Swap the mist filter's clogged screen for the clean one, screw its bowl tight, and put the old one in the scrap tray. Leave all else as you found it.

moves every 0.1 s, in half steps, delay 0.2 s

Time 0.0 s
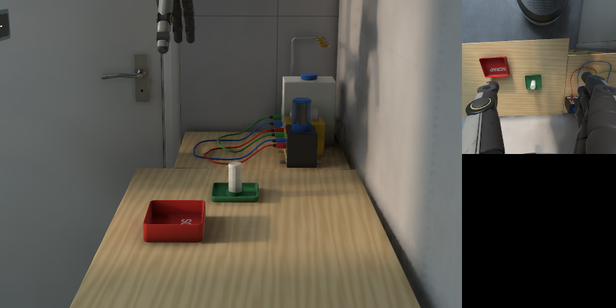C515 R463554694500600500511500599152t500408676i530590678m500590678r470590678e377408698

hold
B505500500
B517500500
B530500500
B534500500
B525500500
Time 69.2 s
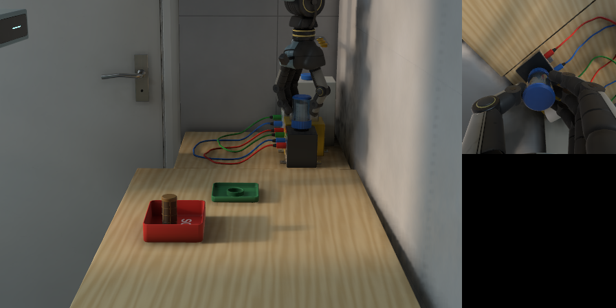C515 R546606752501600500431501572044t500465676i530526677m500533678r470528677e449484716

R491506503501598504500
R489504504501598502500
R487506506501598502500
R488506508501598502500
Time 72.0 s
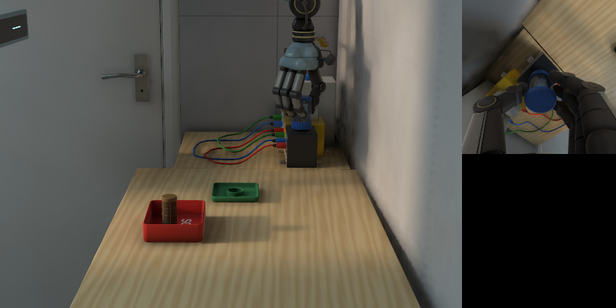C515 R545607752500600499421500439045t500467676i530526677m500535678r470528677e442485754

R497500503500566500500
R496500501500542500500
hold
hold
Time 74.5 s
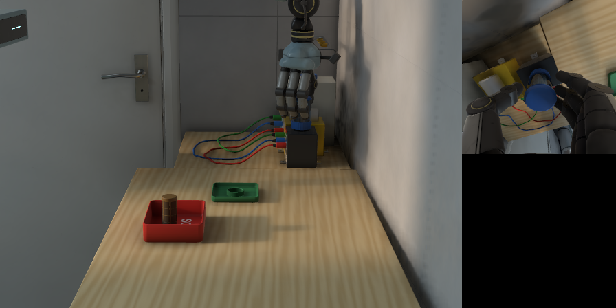C515 R544607752500600500462500407061t500457676i530540678m500541678r470540678e441484754

R498498501502404499500
R498498501500404500500
R499498498500404500500
R500500500500404500500
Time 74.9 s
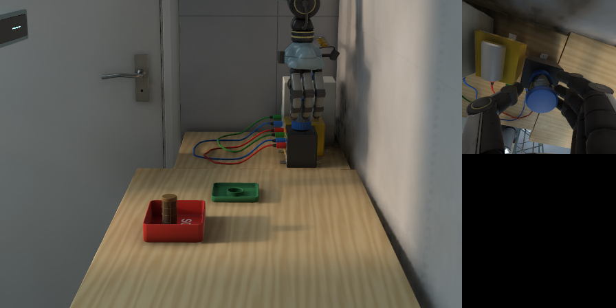C515 R544607752500600500529500404061t500457676i530540678m500541678r470540678e443482748

R500498500502404499500
R500498500502404499500
R499498498500404500500
R500500500500404500500
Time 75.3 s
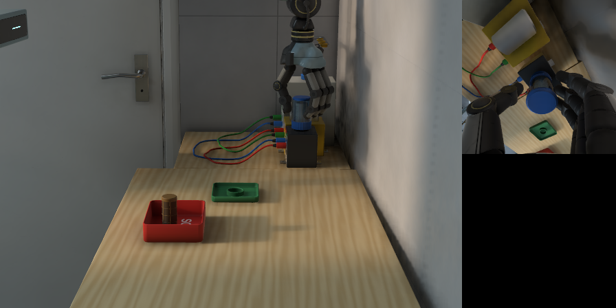C515 R544607752500600500584500445061t500457676i530540678m500541678r470540678e444481742

R500500500500404500500
R499500498500404500500
R499498498500404500500
R500498500500404500500
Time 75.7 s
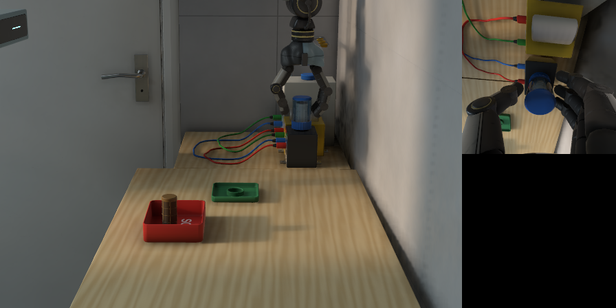C515 R544607752500600500599500511061t500457676i530540678m500541678r470540678e445480736

R500500500500404500500
R500500500500404500500
R500500500502406499500
R500498500502404499500
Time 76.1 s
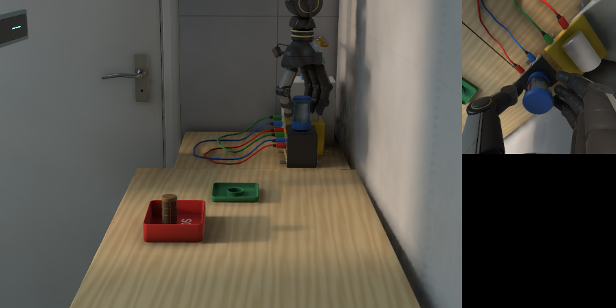C515 R544607752500600500569501572061t500457676i530540678m500541678r470540678e446480730

R499500498500404500500
R500500500500404500500
R500500500500404500500
R500500500499404498500
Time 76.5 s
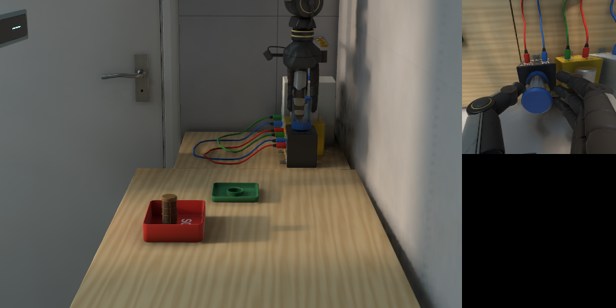C515 R544607752500600500508500600061t500457676i530540678m500541678r470540678e448481724

R497500499499404498500
R498500501500404500500
R500500500500406500500
R500500500500408500500
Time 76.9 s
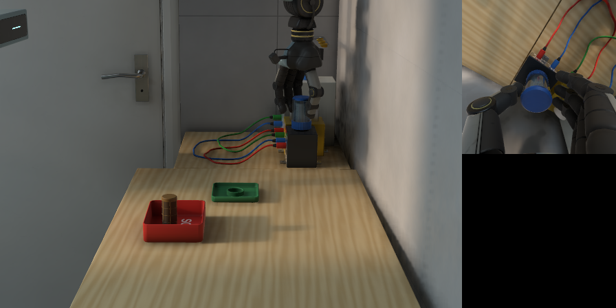C515 R544607752500600500442500582061t500457676i530540678m500541678r470540678e448482718

R498498501500408500500
R499498498500408500500
R500500500500412500500e505520465
R500500500500430500500
